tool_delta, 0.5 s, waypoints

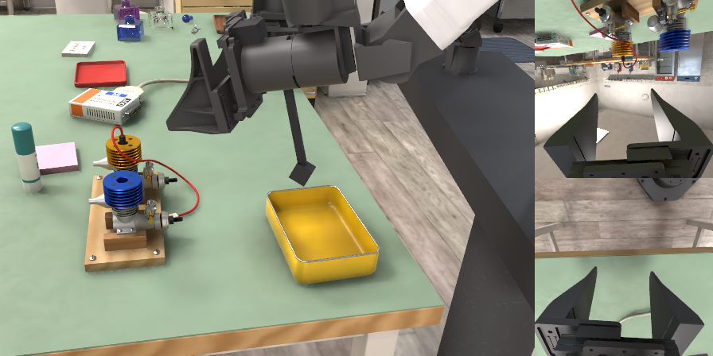R 75 376 1122, 0 100 -4, 9 -4 -100, 75. L -80 284 631, -92 26 28, -29 3 -96, 75. Camera 435, 2 51 86, 100 -4 0

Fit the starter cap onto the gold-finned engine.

L502500495500502500500
